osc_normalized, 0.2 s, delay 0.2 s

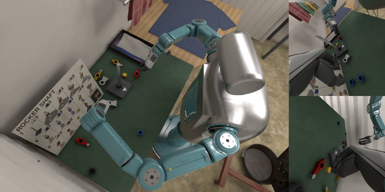R 443 -217 92, 58 -6 -81, 10 99 0, 5, tips 15 37 124, 21 57 125, 5 57 125. L 577 164 189, 18 6 -98, 7 99 7, 41, tips 15 -19 124, 21 -75 125, 4 -75 125. Base. Camera 420 429 1012, -3 -44 -90, -98 -16 11

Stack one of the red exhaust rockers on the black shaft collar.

[0.000, 0.000, 0.000, 0.000, 0.000, 0.000, 0.90, 0.000, 0.000, 0.000, 0.000, 0.000, 0.000, 0.000, 0.000, 0.000, 0.015, 0.190, -0.171, 0.004, -0.020, -0.037, 0.13, 0.000, 0.000, 0.000, 0.000, 0.000, 0.000, 0.000, 0.000, 0.000, 0.000, 0.000, 0.000]
